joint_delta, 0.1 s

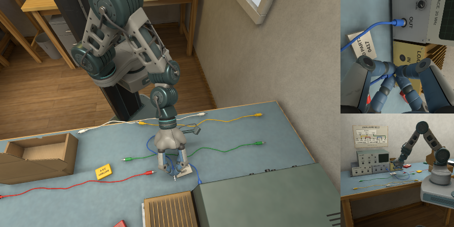R joints 82 -95 33 125 40 -9 95, 539 -282 87, 55 -52 -65, -15 -83 54, 7, tips 0 -17 155, 9 0 152, 0 9 152, -17 0 155. Torso joints 577. Base. Camera 606 -381 664, -33 41 -85, 79 61 -1

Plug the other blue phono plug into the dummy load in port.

R496531541473488467489493t500518489i479500484m500479484r530500480
